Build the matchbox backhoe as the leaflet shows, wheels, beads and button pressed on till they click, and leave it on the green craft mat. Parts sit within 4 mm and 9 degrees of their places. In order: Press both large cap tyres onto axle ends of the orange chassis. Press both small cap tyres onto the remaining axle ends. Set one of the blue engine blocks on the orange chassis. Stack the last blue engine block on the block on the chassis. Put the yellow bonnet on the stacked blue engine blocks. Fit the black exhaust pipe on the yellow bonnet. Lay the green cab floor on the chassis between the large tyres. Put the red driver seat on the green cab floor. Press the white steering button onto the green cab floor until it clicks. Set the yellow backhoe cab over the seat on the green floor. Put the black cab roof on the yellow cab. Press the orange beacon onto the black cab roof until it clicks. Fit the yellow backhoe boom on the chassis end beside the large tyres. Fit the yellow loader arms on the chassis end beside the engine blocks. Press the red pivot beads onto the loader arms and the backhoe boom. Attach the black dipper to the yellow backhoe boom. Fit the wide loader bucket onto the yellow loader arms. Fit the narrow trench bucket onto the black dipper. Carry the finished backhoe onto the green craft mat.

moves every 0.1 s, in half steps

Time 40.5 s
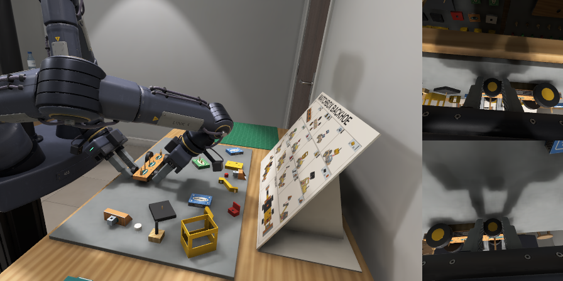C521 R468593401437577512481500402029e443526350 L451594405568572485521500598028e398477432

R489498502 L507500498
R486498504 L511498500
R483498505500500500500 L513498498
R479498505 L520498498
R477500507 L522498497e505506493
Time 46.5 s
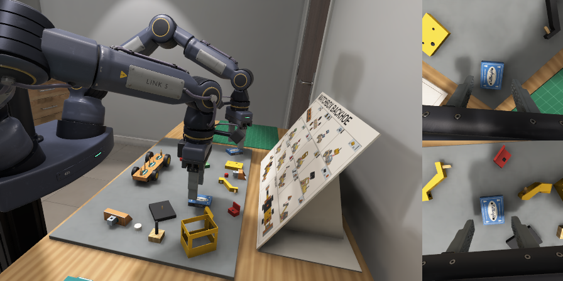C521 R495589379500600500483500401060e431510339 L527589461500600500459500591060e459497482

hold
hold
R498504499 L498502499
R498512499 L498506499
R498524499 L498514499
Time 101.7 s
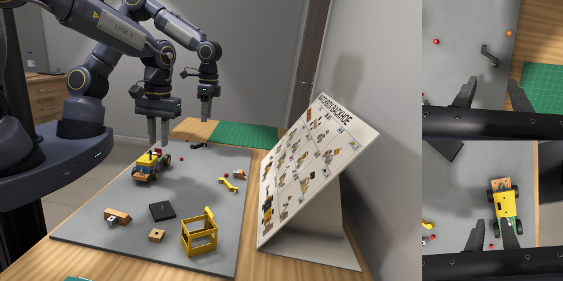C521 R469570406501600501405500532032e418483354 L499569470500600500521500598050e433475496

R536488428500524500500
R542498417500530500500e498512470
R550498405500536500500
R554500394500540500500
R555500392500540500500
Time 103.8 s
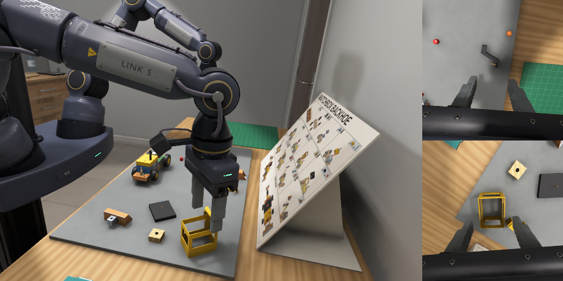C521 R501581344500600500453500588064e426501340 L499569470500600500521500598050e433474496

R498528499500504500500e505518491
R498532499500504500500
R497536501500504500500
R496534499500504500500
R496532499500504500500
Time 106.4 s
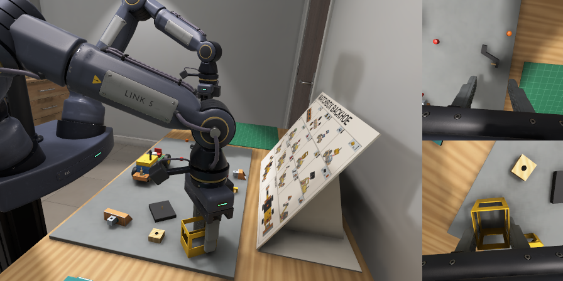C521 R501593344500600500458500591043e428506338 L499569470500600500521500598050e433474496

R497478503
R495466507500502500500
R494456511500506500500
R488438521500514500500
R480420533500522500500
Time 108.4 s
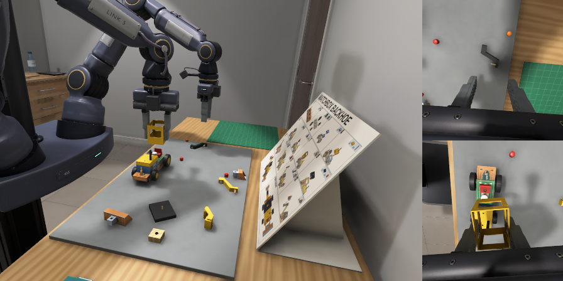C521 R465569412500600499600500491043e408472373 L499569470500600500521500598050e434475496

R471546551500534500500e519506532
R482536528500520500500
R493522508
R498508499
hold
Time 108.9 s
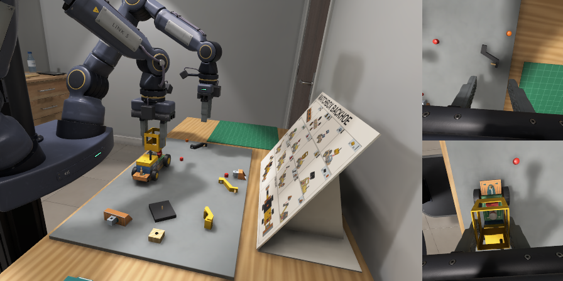C521 R462576417500600499598500479043e411473378 L499569470500600500521500598050e434475496

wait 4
R499500497
hold
hold
R498498499
hold
hold
R500504500495500507500
R501510503490500516500
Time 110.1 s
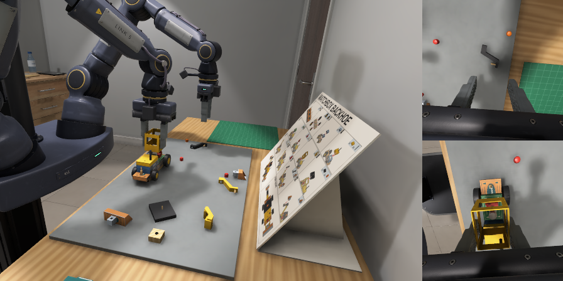C521 R463577417496600497598503479043e413474379 L499569470500600500521500598050e434475496

R502516505484502522500
R502516505481502523500
R501514503488500515500
R498514499
R496512499
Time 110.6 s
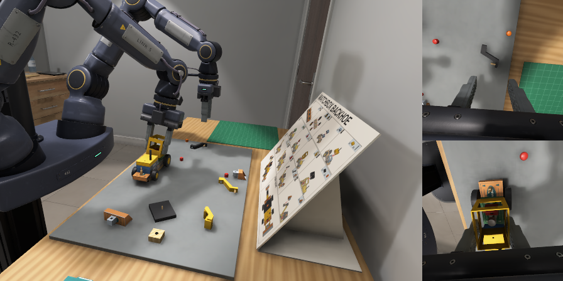C521 R463582418483598487597514478043e422480386 L499569470500600500521500598050e434474496

R498508499
R498506499
R496502499
R494500498499500496500
R496500499499498491500
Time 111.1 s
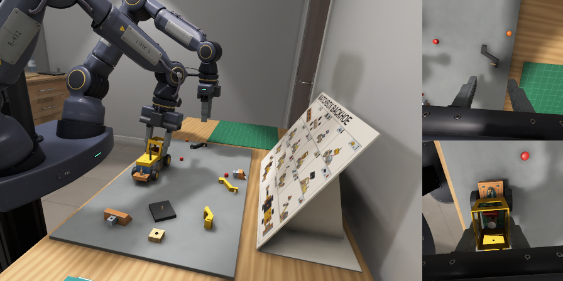C521 R463583418485598486597512478043e422480387 L499569470500600500521500598050e434475496

R496502501497498484500
R496504501496498482500
R494502498496496486500
R498500495499498491500
R500500494501500496500
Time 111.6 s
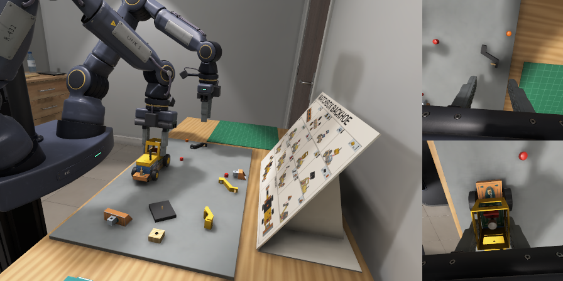C521 R462584418497599484598500480043e417477388 L499569470500600500521500598050e434475496

R500502494505500498500
R498504495514500496500
R496506494520500496500
R498506495520500496500
R499504497514500496500
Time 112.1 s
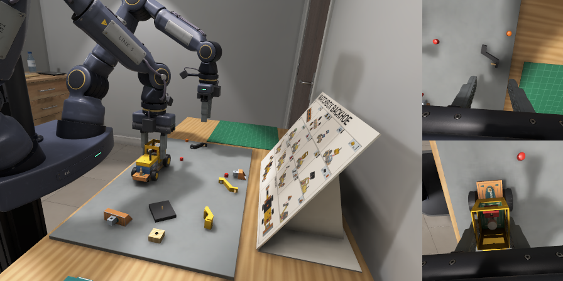C521 R462585417500600498598500480043e416476381 L499569470500600500521500598050e434475496

R498502499508500496500
hold
hold
hold
hold
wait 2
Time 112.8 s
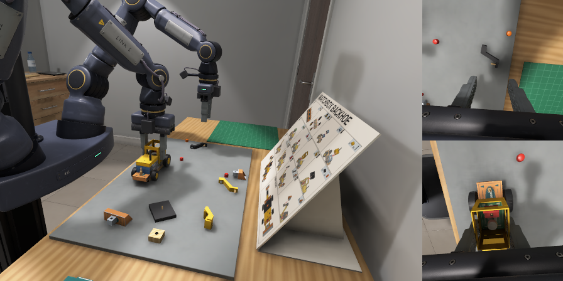C521 R462586417501600500598499480043e416475380 L499569470500600500521500598050e434475496

hold
R498500499 L490508505500500500481
R497504501 L478520514500498500500
R497506501 L461540527
R499506502500500500511 L445556536500496500500
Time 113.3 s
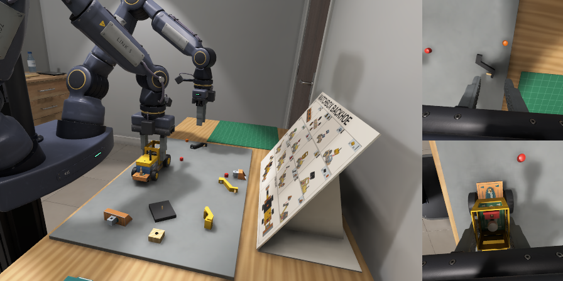C521 R462587417501600500598499480043e416476380 L493576474500600500520500598032e432474497

L440562538500496500500
L440562538500496500500
L456546529
L471526517500498500500
L485512507
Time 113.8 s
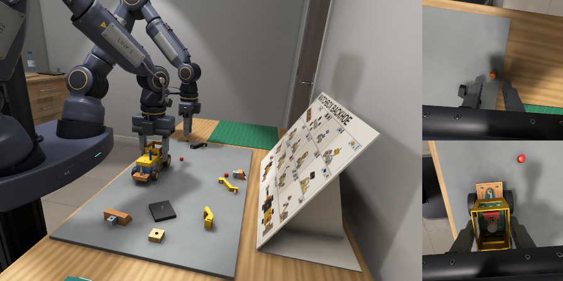C521 R463587417501600500598499480054e417476380 L482588482500600500517500599031e430473501

hold
R498492499
R496484499
R496472499
R498462499
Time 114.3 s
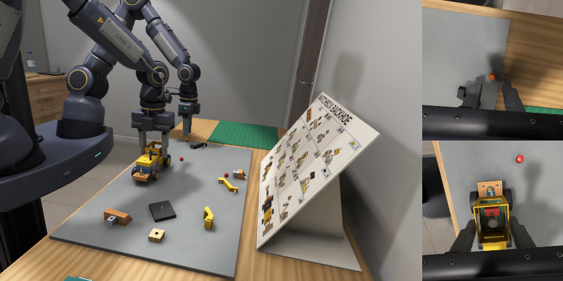C521 R462583417501600500598499480054e415475380 L481589482500600500517500599031e430474501

R500452500
R498448499
R499456497e485492482
R501466492500498500469e491496482
R507472473500492500500
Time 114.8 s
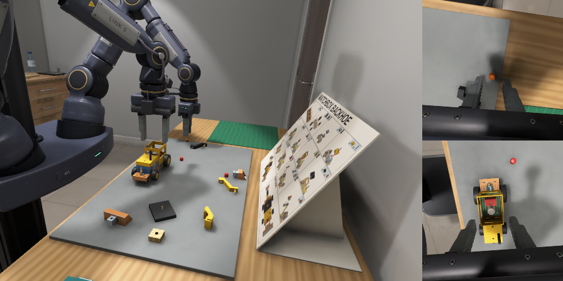C521 R463571416501600500598499481054e410472376 L482589482500600500517500599031e430474501

R511474457500486500500
R513482443500480500500
R516490436499476502500
R521494421500468500500
R527498405500458500500
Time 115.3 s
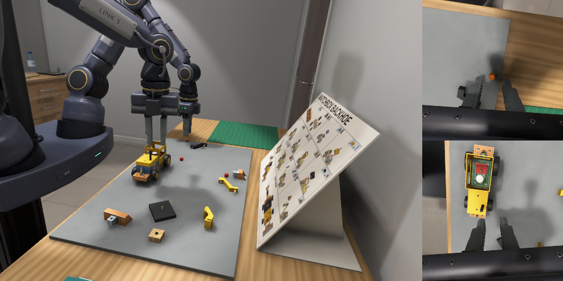C521 R468568398500600500600500506023e407472367 L482589482500600500517500599031e430474501

R529500393500454500500
R527502397500456500500
R525514411500462500500 L498498499
R521534427498468499500
R516560442498478499500
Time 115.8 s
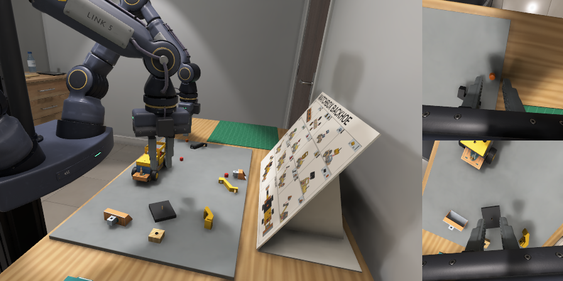C521 R476574373500600500592500540023e408476356 L481589482500600500517500599031e430473501

R512578453500484500500
R506566470500490500500
R504544482
R500520494
R499506497
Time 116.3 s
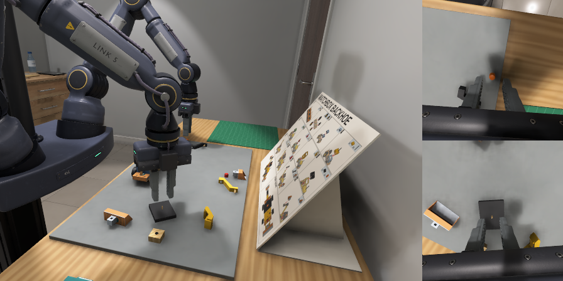C521 R477587367500600500589500546023e415482352 L482589482500600500517500599031e430473501

hold
R497498501500498500500
R497498501
hold
R498500499
R498504499500502500500 L498502499
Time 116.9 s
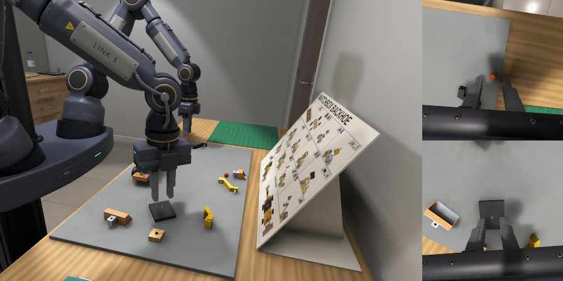C521 R477587367500600500589500546023e415482352 L481589482500600500517500599031e430473501

R498512499 L498508499
R498522499500504500500e511512493 L500516500
R496530499501506498500 L500522500
R496526499 L498524499
R496516499498502499477 L498522499
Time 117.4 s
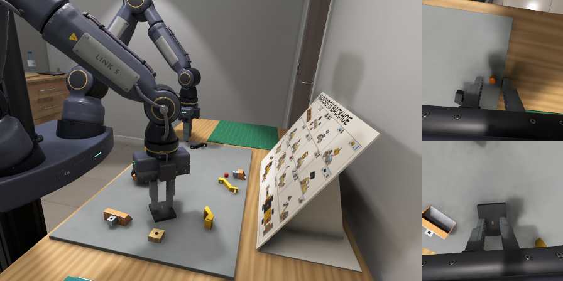C521 R477593367500600500590500543023e418485352 L482594482500600500517500599031e433475500

R498506499 L498516499
R497500501500500500500 L498510499
hold
hold
L500498500500500500468
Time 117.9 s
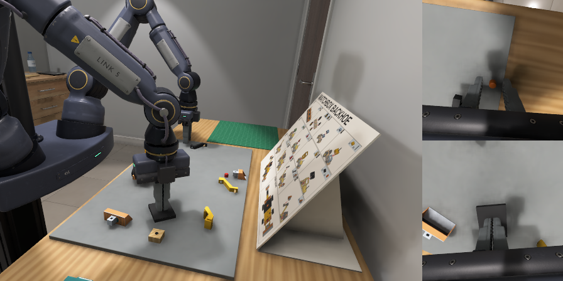C521 R477594367500600500590500543002e418485352 L482596482500600500517500599031e435476500

hold
hold
hold
hold
hold
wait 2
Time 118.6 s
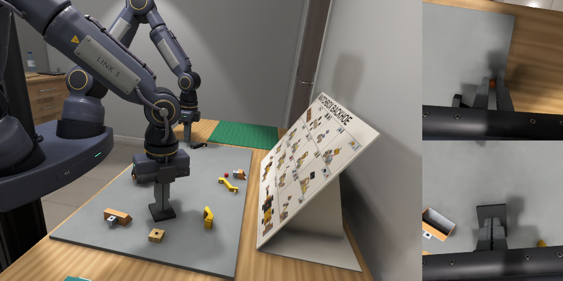C521 R477594367500600500590500543001e418485352 L482596482500600500517500599010e435477499

R500488500
R500478500
R497464503
R495452509500502500500
R493430521500506500500
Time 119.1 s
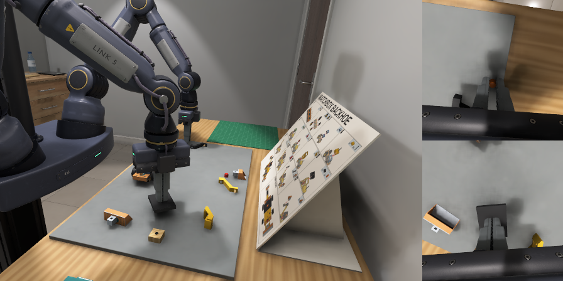C521 R477587368500600500591500542001e415482353 L482596482500600500517500599010e435476499

R490414535500510500500
R485416550500516500500
R481430566500522500500
R474458586500530500500
R470482604500538500500
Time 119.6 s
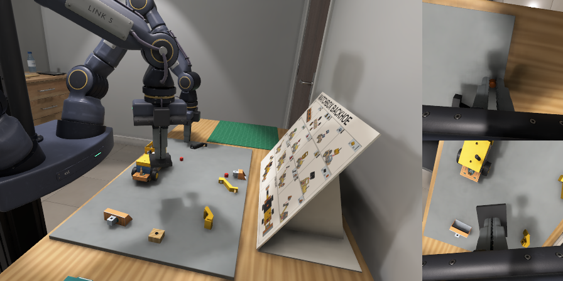C521 R473568384501600500597499525001e406473360 L482596482500600500517500599010e435477499

R468496616500544500500e507492547
R467500620500544500500
R467500612502542501500
R470500598502538501500
R478506569500528500500
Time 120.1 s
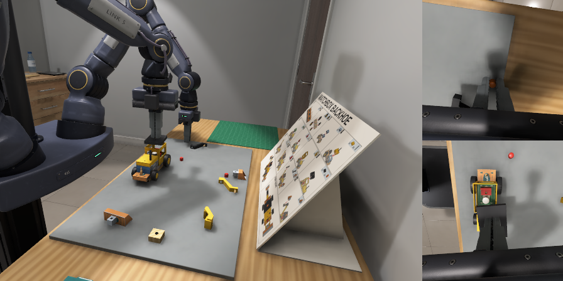C521 R464568414500600499599500487001e408471374 L482596482500600500517500599010e435477499

R487512542500516500500
R494516517
R497516503503502499500
hold
hold
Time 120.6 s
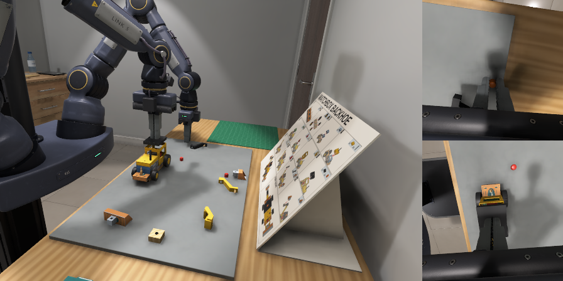C521 R463571420500600500598500479001e410472378 L482596482500600500517500599010e435477499

R498498499500500500500
hold
R498498499499500502500
R499498502493500508500
R502496505486500516500
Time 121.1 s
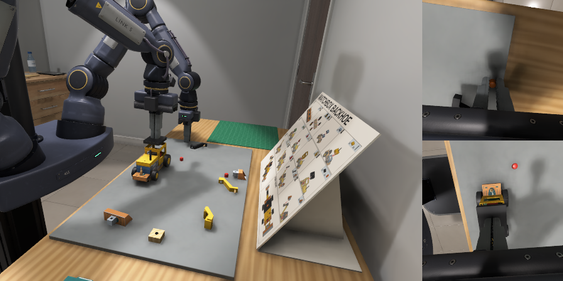C521 R463571420496600496598503479001e411473379 L482596482500600500517500599010e435477499

R504496508484502522500
R504496506483502524500
R501502503488500515500
R497510501
R496510499
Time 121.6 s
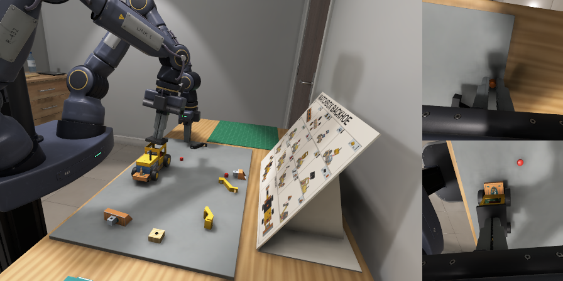C521 R464572421483598487596514477001e419478387 L482596482500600500517500599010e435477500

R498508499
R496504499
R494502500
R494500500499500496500
R494502500498498489500
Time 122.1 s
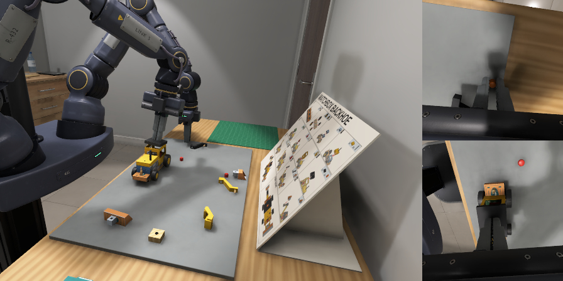C521 R463573421485598486597512477001e419478387 L482596482500600500517500599010e435477499

R494502498495498483500
R496502499496498482500
R497502497498498487500
R498500493500498494500
R499500491501500496500
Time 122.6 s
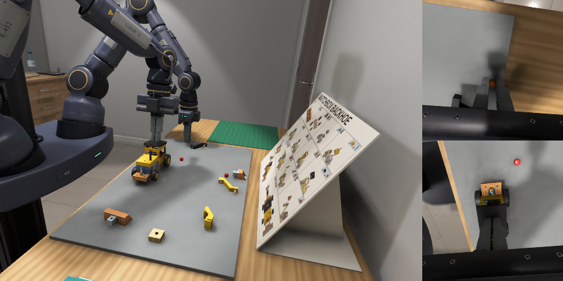C521 R463574421496599484598500479001e414475387 L482596482500600500517500599010e435477499

R500502494505500498500
R498504495514500496500
R498504495520500496500
R498504495520500496500
R497502497516500497500
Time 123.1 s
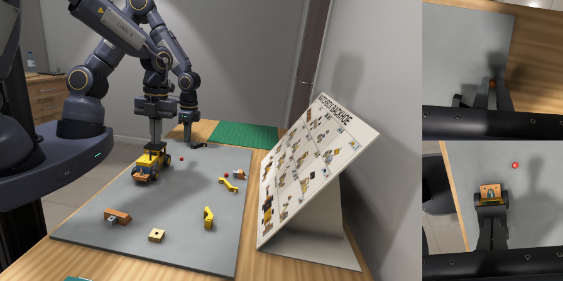C521 R463575419499600498598500479001e412473381 L482596482500600500517500599010e435477500

hold
R498498499503500499500
R498500499
hold
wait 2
R497500501
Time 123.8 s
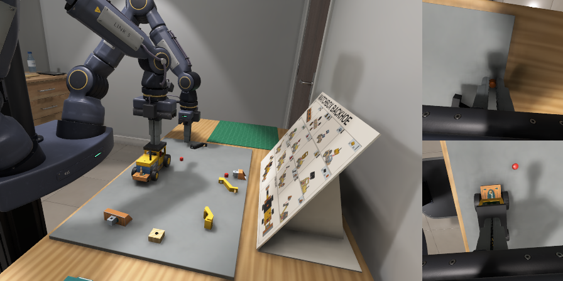C521 R463576420500600500598500479001e412473379 L482596482500600500517500599010e435477499

hold
R499500502
R499502502500500500513
hold
hold
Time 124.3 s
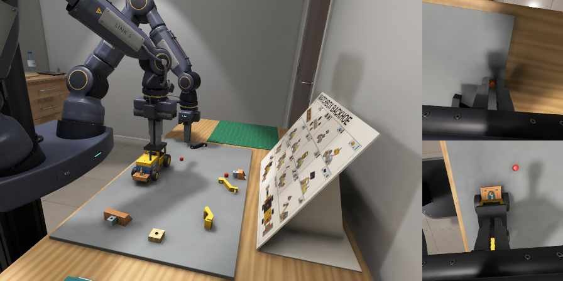C521 R463576420500600500598500479012e412473380 L482596482500600500517500599010e435477499

hold
R498496499e505502493
R498486499 L498488499
R499476497 L497478497
R499470496500494500500 L495472490501506498500
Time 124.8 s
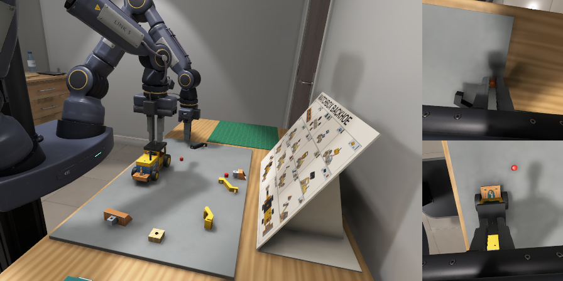C521 R463573420500600500598500480014e411473378 L482593482500600500517500598010e434476500

R501472492500484500500 L492472480500516500500
R503482478500466500500 L486470455500534500500
R508492465500448500500 L478468429500552500500
R511498451500432500500 L470464405500568500500
R513500443500418500500 L466458391500580500500
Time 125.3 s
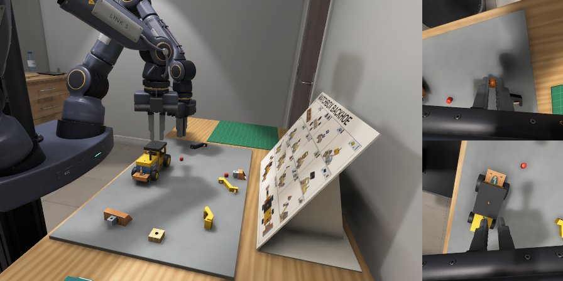C521 R466570411500600500597500525014e410473372 L477585464500600500559500581010e430473498

R514498441500412500500 L464456384500584500500e502498482
R517498440500410500500 L464454379500588500500
R517498440500416500500 L464456384500586500500
R517498434500420500500 L464456384500586500500
R521498421500432500500 L467460395499578502500
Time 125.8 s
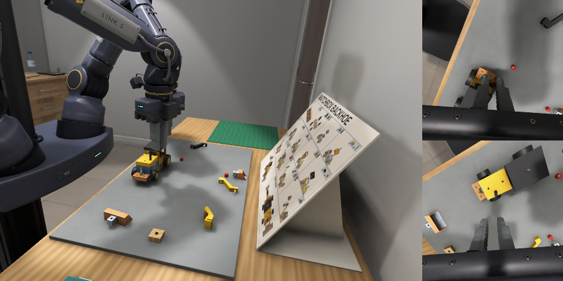C521 R471569394500600500550500586014e410476359 L467572432500600500599500511010e432473490

R526498407500446500500e497518448 L470468409497568501500
R525496403500460500500 L478484435498548499500
R526496407500470500500 L486498461500528500500
R520498431498480499500 L493508483500514500500
R510500459498488499500 L499514497
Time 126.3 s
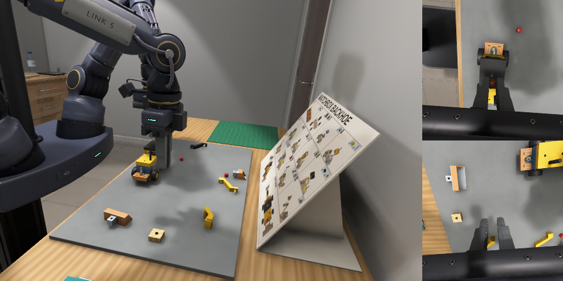C521 R477569371500600500522500598014e409480348 L463571419500600500598500479010e436475483

R505498480
hold
hold
L497500501
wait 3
R497498503 L499500504
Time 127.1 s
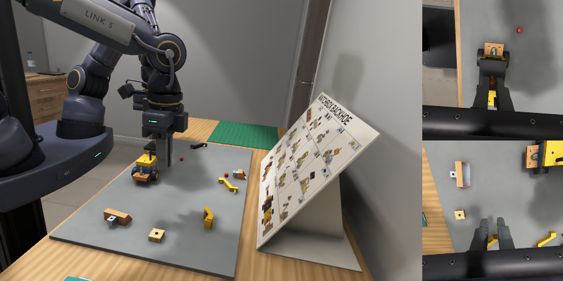C521 R478569370500600500521500598014e409480348 L463572419500600500598500479010e437475483

hold
hold
hold
L497502501
L497504501498500499500
L497506501
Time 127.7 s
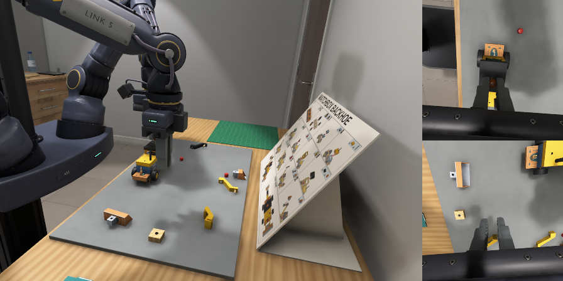C521 R478569370500600500521500598014e409480348 L463572420500600500598500479010e437475483

L497506501
L497508501
L497510501
L497510501
L499506502
